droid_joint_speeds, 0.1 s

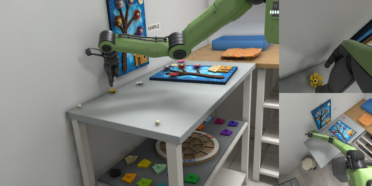R joints 30 44 70 -105 86, 462 -597 55, 0 -1 -100, -35 -94 0, 31, tips 15 15 124, 15 78 125, 6 44 74, -10 40 66. Torso joints 657. Base. Camera 735 543 379, -31 -89 -32, -93 36 -10

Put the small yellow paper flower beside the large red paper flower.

[-0.04, -0.03, -0.06, 0.10, 0.04, 0.68, 0.000, 0.000, 0.000, 0.000, 0.000, 0.000, 0.000, 0.000, 0.000, 0.000, 0.000, 0.000, -0.001, 0.000, 0.000, 0.00]
